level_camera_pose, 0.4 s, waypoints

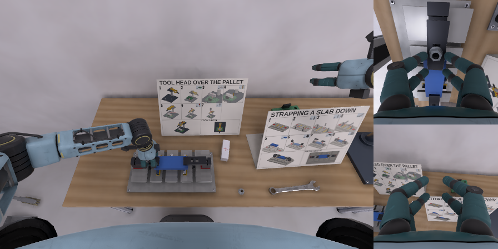R 389 319 376, -7 64 76, 100 0 9, 24, tips 19 -20 131, 19 20 131, -19 20 131, -19 -20 131. L -151 675 257, 0 100 -3, -3 3 100, 29, tips 18 23 131, 19 -22 131, -19 -22 131, -19 22 131. Base. Head 0 57. Camera 1588, 0 84 54, 100 0 0
R597580344493564576600500509024t500500500i500500500m500500500r500500500 L462669314500600497497503600029t500500500i500500500m500500500r500500500 B500500500 E500500

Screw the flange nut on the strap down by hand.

Rr500499500 L460669318502600498413503549029
